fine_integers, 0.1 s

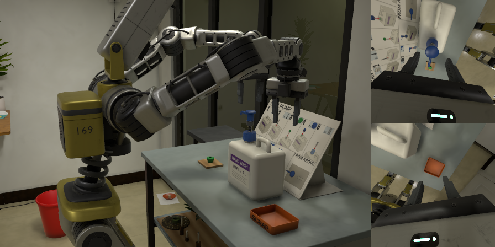R 494 -230 316, 0 0 -100, 63 -78 0, 48. L 525 24 330, 0 0 -100, -100 1 0, 64. Base. Camera -209 -1184 612, 36 90 -26, 93 -38 -1
49372,-22981,31623,-29581,-10516,28,4832,52486,2436,32963,22080,-22317,-35,6420,0,0,0

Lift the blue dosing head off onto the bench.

49302,-23004,31640,-29573,-10514,22,4832,52677,2320,31263,22177,-22220,-35,6420,-2,-2,-4
